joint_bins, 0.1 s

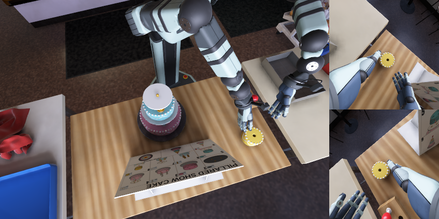R joints 124 -12 14 83 -5 -8 118, 629 29 164, 41 81 -43, 22 -54 -81, 25, tips 47 87 62, 23 120 81, 4 129 86, -15 122 82. L joints 109 23 59 69 38 -31 43, 629 52 207, -5 -90 -44, -44 -38 82, 25, tips 46 -87 62, 22 -121 81, 4 -129 86, -14 -119 85. Torso joints 687. Base. Camera 642 -411 799, -37 17 -91, 51 86 -5

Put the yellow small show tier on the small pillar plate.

128 128 128 129 128 128 128 79 128 128 128 128 128 128 128 128 128 128 128 128 128 128 128 129 128 128 128 79 128 128 128 128 128 128 128 128 128 128 128 128 128 140 124 128
